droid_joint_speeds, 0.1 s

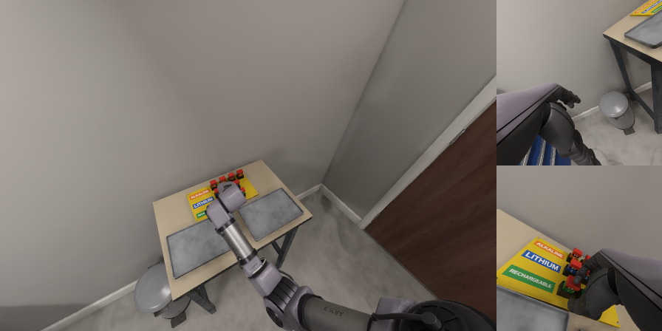R joints 25 -8 89 -23 -73 23, 627 -267 69, 12 -3 -99, 91 -39 12, 15, tips 15 25 124, 22 65 124, 5 43 74, -11 40 66, -27 38 59. L joints -5 11 132 8 -89 8, 418 300 58, 0 0 -100, -100 0 0, 96, tips 15 12 123, 26 -105 124, 5 -106 125, -16 -106 122, -40 -102 103. Torso joints 456. Base. Head -41 45. Camera 223 -54 723, 54 -47 -70, -66 -75 0

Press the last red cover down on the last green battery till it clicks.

[0.24, 0.03, 0.05, 0.05, -0.27, -0.09, 0.81, 0.000, 0.000, 0.000, 0.000, 0.000, 0.000, 0.000, 0.000, 0.000, 0.000, 0.000, 0.000, 0.000, 0.000, 0.000, 0.05, -0.03, -0.03, -0.02, -0.01, -0.03, 0.00, 0.000, 0.000, 0.000, 0.000, 0.000, 0.000, 0.000, 0.000, 0.000, 0.000, 0.000, 0.000, 0.000, 0.000, 0.000, 0.000, 0.000, 0.000, 0.00, 0.00, 0.00]
